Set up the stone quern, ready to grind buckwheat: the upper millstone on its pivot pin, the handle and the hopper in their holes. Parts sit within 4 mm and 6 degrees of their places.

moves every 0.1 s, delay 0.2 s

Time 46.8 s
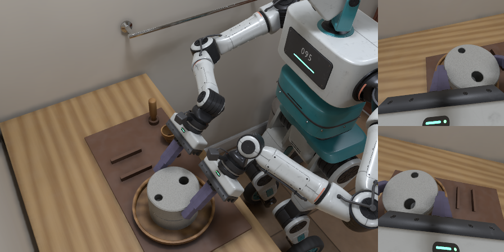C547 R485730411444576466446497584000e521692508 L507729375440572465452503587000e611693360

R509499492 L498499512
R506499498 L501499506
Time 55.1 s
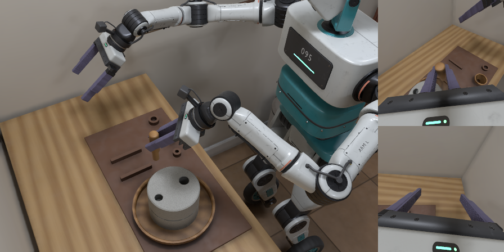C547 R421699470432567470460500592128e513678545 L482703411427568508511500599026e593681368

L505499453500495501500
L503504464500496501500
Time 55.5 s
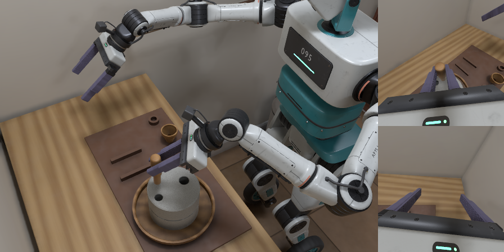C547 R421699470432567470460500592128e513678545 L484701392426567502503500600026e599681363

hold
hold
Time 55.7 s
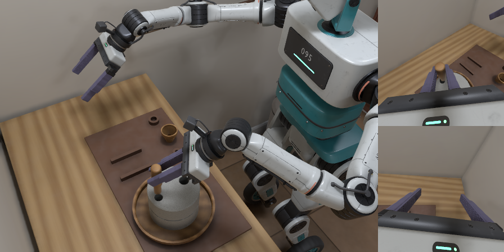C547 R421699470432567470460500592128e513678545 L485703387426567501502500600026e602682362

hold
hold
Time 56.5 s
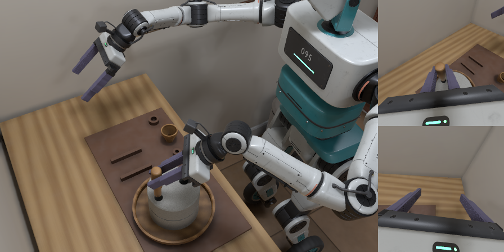C547 R421699470432567470460500592128e513678545 L485703386426567501502500600026e602682362

L501504500
L501509500
L501512499
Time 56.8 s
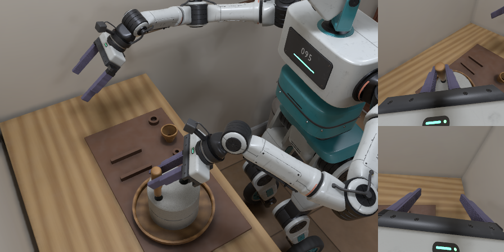C547 R421699470432567470460500592128e513678545 L485704386426567501502500600026e602682362

L500511499
L500510500
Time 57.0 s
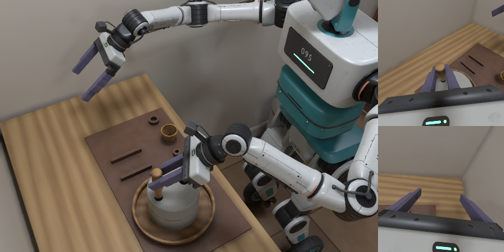C547 R421699470432567470460500592128e513678545 L485706386426567501502500600026e603683362

L500510500
L500510500
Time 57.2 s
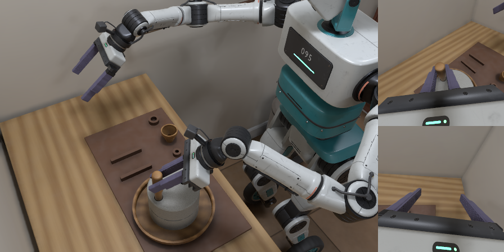C547 R421699470432567470460500592128e513678545 L485708386426567501502500600026e603684362

L500511500
L500511500
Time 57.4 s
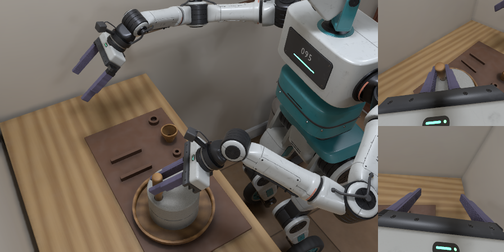C547 R421699470432567470460500592128e513678545 L485711386426567501502500600026e604685362

L500509500
L500505500
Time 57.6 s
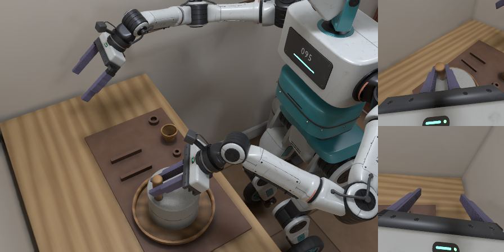C547 R421699470432567470460500592128e513678545 L485713386426567501502500600026e604686362

hold
hold
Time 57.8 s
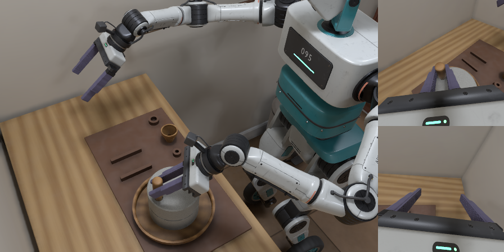C547 R422698470432567470460500592128e513678545 L485714386425567501502500600026e604687362

L500502500500500499528
L500501500
L500500500
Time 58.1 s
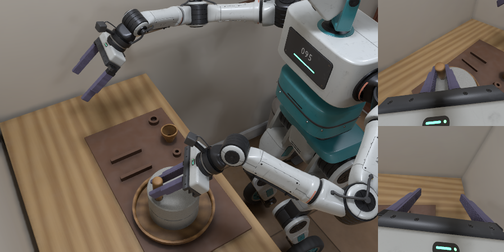C547 R421698470432567470460500592128e513678545 L485714386426567501502500600026e604687362

hold
L500499500
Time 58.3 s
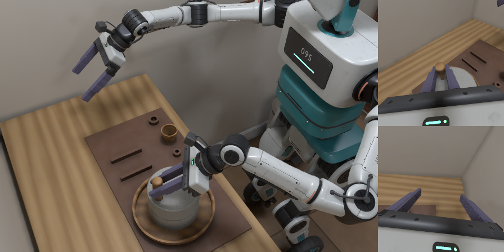C547 R421699470432567470460500592128e513678545 L485714386426567501502500600037e604687362

hold
hold
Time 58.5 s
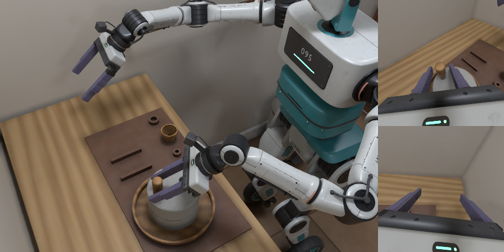C547 R421699470432567470460500592128e513678545 L485714386426567501502500600054e604687362

hold
L510496500
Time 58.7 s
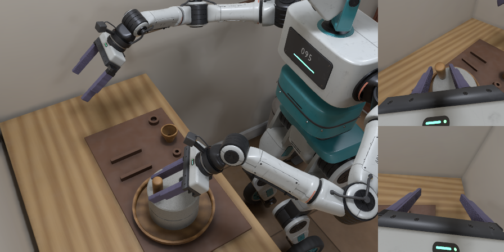C547 R421699470432567470460500592128e513678545 L485714386426567501502500600054e604687362

L522492501500501500500
L534487503500503500500
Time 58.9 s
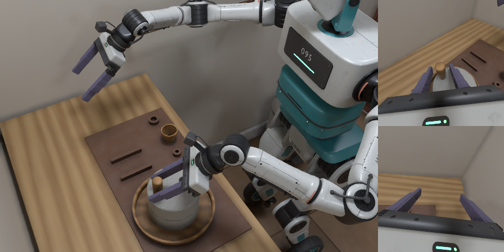C547 R421699470432567470460500592128e513678545 L486714386426567501502500600054e604687362

L543484507500504499500
L547485515500505498500e530489486
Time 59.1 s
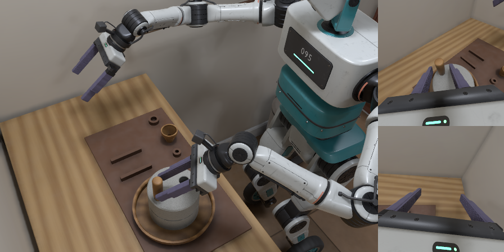C547 R421699470432567470460500592128e513678545 L494711387426567502503500600054e611686358

L545487525500506498509e526489489
L536493536500506499500
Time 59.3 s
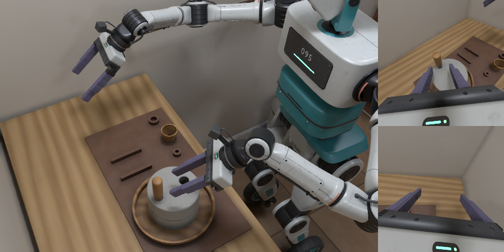C547 R421699470432567470460500592128e513678545 L502708389426568504506500600054e615685356

L526501546500507499516
L513509552500508498500
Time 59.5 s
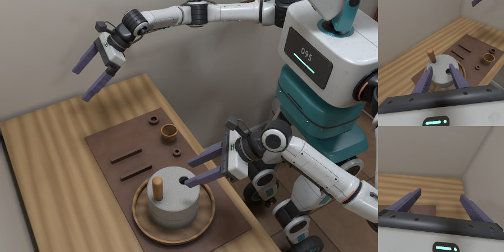C547 R422698470432567470460500592128e513677545 L513705397427568508511501599060e622683354

L502514554500508498508
L493518553500507499500
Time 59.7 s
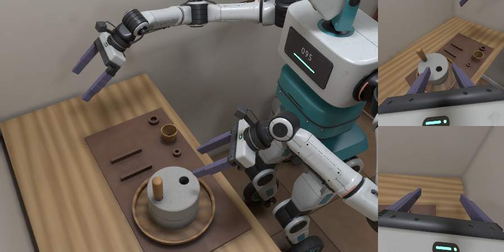C547 R422698470432567470460500592128e513678545 L516706406428569511516501599070e621683354

L489521551500507499508
L486523549501507499500e467511521
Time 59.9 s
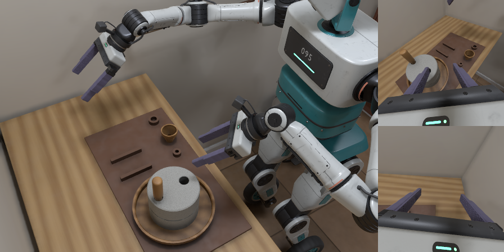C547 R421699470432567471460500592128e513678545 L514711421430570515522501597078e611687358

L484524547501507499507
L483525545500507500500
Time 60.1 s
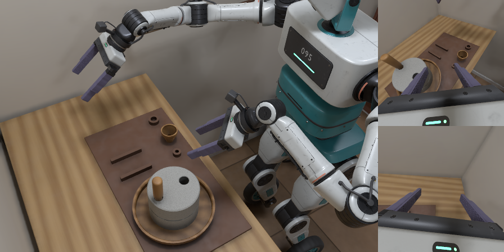C547 R421699470432567471460500592128e513678545 L511716432431570519527500596086e603690363

L483527544500506500500
L482528542500505500500
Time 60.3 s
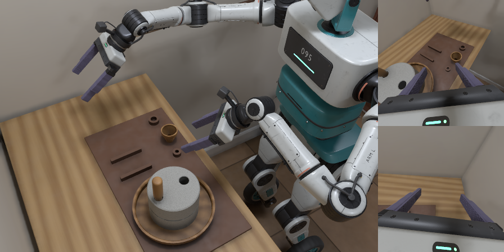C547 R421699470432567471460500592128e513678545 L507722441433571523532500595093e597693368

L482527538500505500500
L486522530
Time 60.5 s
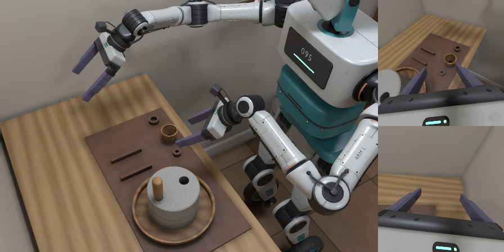C547 R421699470432567471460500592128e513678545 L503728451434571525536500593093e591696375

L491516520501502501500
L496509510
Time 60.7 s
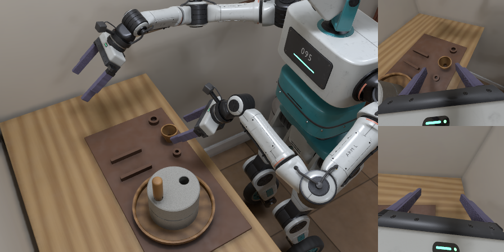C547 R421699470432567471460500592128e513678545 L499733458435571527539500592093e587699380

hold
L500500499500500500500
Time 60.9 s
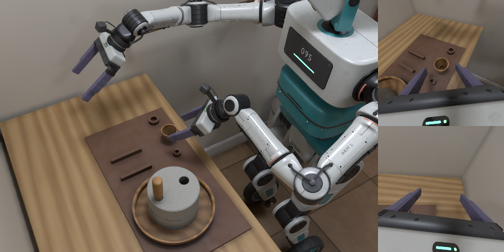C547 R421699470432567470460500592128e513678545 L498735460435570528540500592093e587700382

hold
L498500500500500500494
L494505502
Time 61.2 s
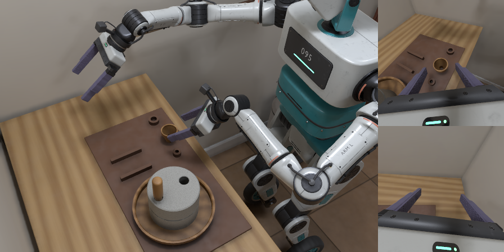C547 R421699470432567470460500592128e513678545 L498736461435570528540500592093e587701382

L490511505500500500486
L486516507
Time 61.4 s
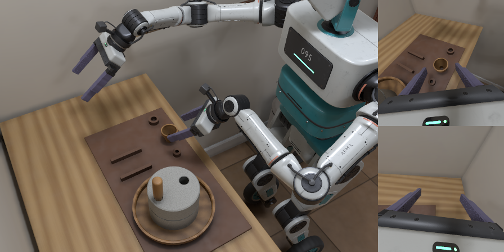C547 R421699470432567470460500592128e513678545 L498736461435570528540500592093e587701382

L483518507500500500483
L485517507
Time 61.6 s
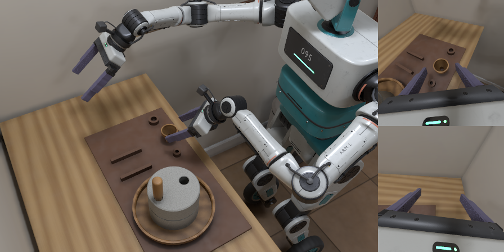C547 R421699470432567470460500592128e513678545 L496738462435570528540500592093e586701384

L488513506
L493507503
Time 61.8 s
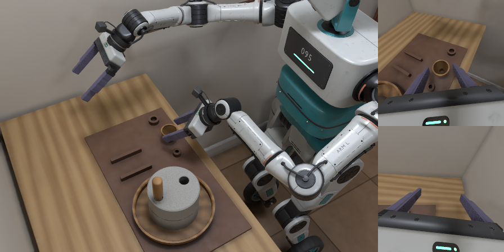C547 R421699470432567471460500592128e513678545 L492742463435570528540500592076e584703387

hold
hold
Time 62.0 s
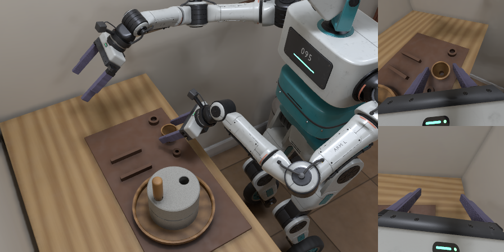C547 R421699470432567470460500592128e513678545 L489746465435571528540500592076e583704390

L500500500500500500470
hold
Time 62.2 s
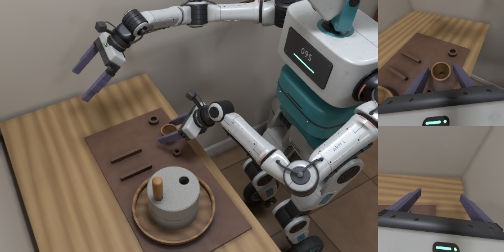C547 R421699470432567470460500592128e513678545 L489746465435570528540500592076e583704390

hold
hold
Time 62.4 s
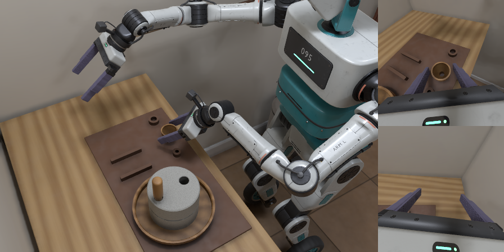C547 R421699470432567470460500592128e513678545 L488746465435571528540500592076e583704390

hold
hold
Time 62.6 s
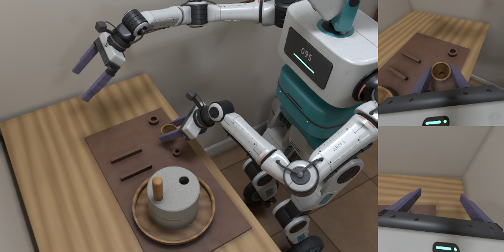C547 R421699470432567470460500592128e513678545 L488746465435571528540500592057e583704390

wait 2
L501491496500499500500
L502481490
L504473480500497500500
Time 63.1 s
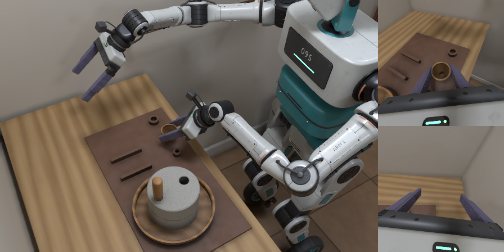C547 R421699470432567470460500592128e513678545 L488746465435570528540500592057e583704390

L506467470500495500500e506482478
L507465464500495499500
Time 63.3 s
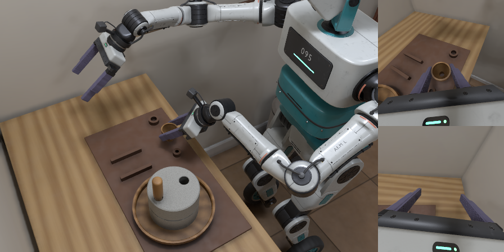C547 R421699470432567470460500592128e513678545 L489742463435570528539500592057e583702388

L507466461500494499500
L507468458500493500500
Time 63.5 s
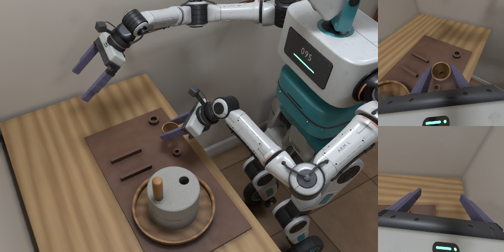C547 R421699470432567470460500592128e513678545 L490735456433570525535500594057e585699384

L508470456499492500500
L509472455499492499500
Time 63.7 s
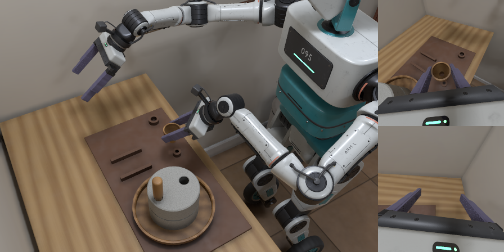C547 R421699470432567470460500592128e513678545 L493725445432571521530500595057e589693375

L508474454500492500500
L508478452500492500500
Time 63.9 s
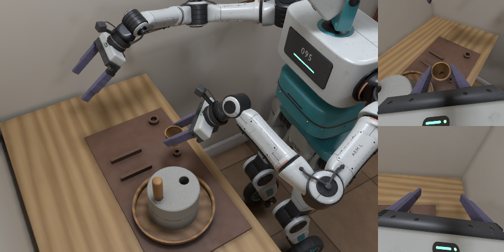C547 R421699470432567470460500592128e513678545 L494720438431570518525500597057e591691373

L509481451500493500500
L509488452500494500500
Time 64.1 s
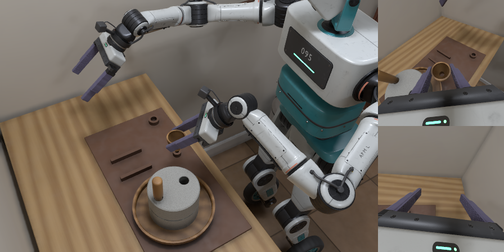C547 R421699470432567470460500592128e513678545 L497713425430570513518500598057e597687366

L509497455500495500500
L507507466500496500500e523498487
